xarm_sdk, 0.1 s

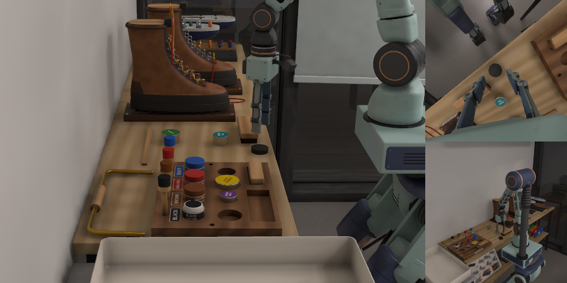R 351 -114 89, 0 1 -100, 38 92 0, 59. Base. Camera 512 1558 687, -2 -93 -37, -100 2 1
arm.set_servo_cartesian([350.5, -114.1, 88.9, 179.7, -0.1, 157.4])
arm.set_gripper_position(362)
base.move(0.0, 0.0, 0.0)

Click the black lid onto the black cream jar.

arm.set_servo_cartesian([349.7, -116.1, 83.9, 180.2, -0.1, 157.4])
base.move(0.0, -0.1, 0.0)
